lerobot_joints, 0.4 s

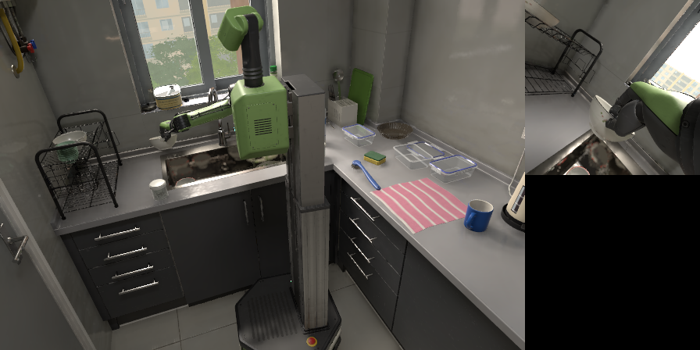R joints -12 67 111 -75 87, 459 -558 1024, 25 -38 -89, 50 -74 45, 0, tips 18 44 123, 21 58 126, 8 54 125, -12 55 121. Torso joints 777. Base. Camera 184 1098 1710, -10 -85 -51, -98 17 -8
{"j1.pos": -12.2, "j2.pos": 66.5, "j3.pos": 110.6, "j4.pos": -75.2, "j5.pos": 86.5, "grip.pos": 0, "thumb_x.pos": 17.6, "thumb_y.pos": 44.1, "thumb_z.pos": 122.7, "index_x.pos": 20.6, "index_y.pos": 57.6, "index_z.pos": 125.9, "middle_x.pos": 7.6, "middle_y.pos": 53.8, "middle_z.pos": 124.9, "ring_x.pos": -11.7, "ring_y.pos": 55.2, "ring_z.pos": 121.1, "t1.pos": 777.3, "forward.pos": 0.0, "left.pos": 0.0, "turn_left.pos": 0.0}

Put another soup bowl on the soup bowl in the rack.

{"j1.pos": 3.7, "j2.pos": 60.5, "j3.pos": 110.8, "j4.pos": -74.8, "j5.pos": 69.2, "grip.pos": 0, "thumb_x.pos": 15.6, "thumb_y.pos": 74.4, "thumb_z.pos": 105.6, "index_x.pos": 19.4, "index_y.pos": 29.7, "index_z.pos": 111.8, "middle_x.pos": 5.3, "middle_y.pos": 41.0, "middle_z.pos": 117.9, "ring_x.pos": -11.3, "ring_y.pos": 50.5, "ring_z.pos": 119.3, "t1.pos": 777.4, "forward.pos": 0.0, "left.pos": 0.0, "turn_left.pos": 0.0}
